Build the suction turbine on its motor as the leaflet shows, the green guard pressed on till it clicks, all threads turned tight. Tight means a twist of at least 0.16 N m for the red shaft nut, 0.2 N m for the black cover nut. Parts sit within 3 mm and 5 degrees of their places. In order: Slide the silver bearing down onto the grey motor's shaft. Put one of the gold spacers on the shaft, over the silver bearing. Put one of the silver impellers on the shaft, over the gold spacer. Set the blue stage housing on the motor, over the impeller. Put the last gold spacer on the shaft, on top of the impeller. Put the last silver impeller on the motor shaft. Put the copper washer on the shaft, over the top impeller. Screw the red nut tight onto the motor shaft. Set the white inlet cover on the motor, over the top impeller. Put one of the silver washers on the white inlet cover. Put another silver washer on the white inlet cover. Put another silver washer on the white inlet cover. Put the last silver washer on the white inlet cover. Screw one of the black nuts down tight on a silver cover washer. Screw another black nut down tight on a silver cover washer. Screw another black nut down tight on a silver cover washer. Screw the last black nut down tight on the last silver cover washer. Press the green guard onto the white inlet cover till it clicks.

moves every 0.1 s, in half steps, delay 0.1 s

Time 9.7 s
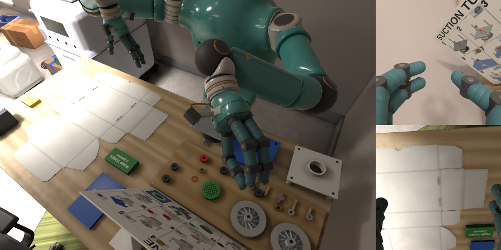C550 R439615422500600499583499445126t500425646i512574647m488574647e404591479 L521592287520538410473591532032t500525646i512476647m488476647e575603348

L516542512512494488500e518478501
L520540511513492490500e516480502
L519536509511492492500e516486502
L521528509509494493500e516484502
L521528507509494493500e508488501
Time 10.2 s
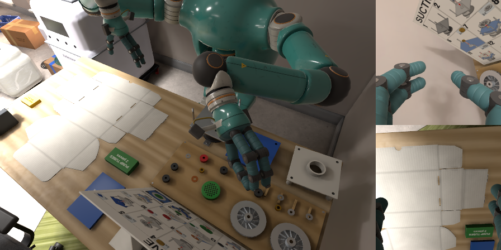C550 R439615422500600499583499445126t500425646i512574647m488574647e404591479 L526603290529545416479589541032t500525646i512476647m488476647e580598348

L519522505507494495500e508492501
L515518506506494497500e508494501
L511514505506496497500e504494499
L508508501504498497500
hold
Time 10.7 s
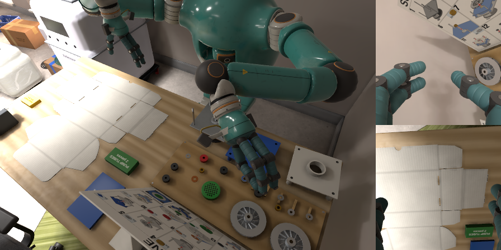C550 R439615422500600499583499445126t500425646i512574647m488574647e404591479 L531609292536549420481587545032t500525646i512476647m488476647e582595349

hold
hold
L500502502
L503504504506502499500
L505508507514504496500
L508512513522508495500
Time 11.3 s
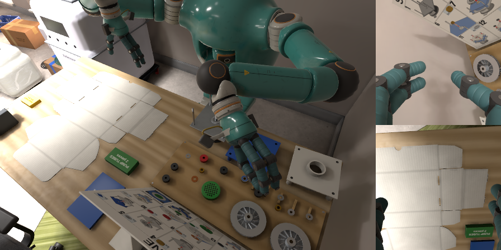C550 R439615422500600499583499445126t500425646i512574647m488574647e404591479 L532610293536551422483586549032t500525646i512476647m488476647e583595349

L511518519531512494500e517488504
L514520526539516492500e523484505
L517520536544522494500e529482506
L514520544548526495500e529486506
L513514553552530495500e527488506
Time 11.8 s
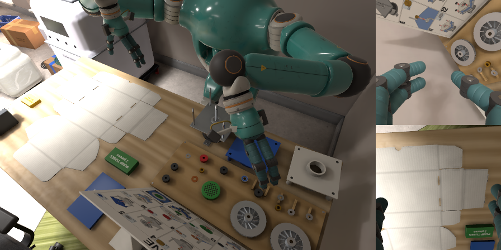C550 R439615422500600499583499445126t500425646i512574647m488574647e404591479 L535616301529573439498565576032t500525646i512476647m488476647e588592350

L513510561552536497500e531488508
L511506567551538501500e534486509
L510498569549538503500e532488510
L508490570545540506500e530488510
L508486568542538508500e528488510
